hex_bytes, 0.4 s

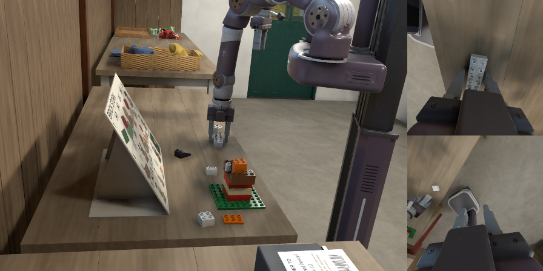R 249 202 1657, 0 100 0, 54 0 84, 37. L 90 507 1340, 0 100 0, -100 0 3, 47. Base. Camera 525, 2 35 94, 100 -7 0

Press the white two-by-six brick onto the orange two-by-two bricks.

8008008008008008009A2802804809804806800FFF800800800
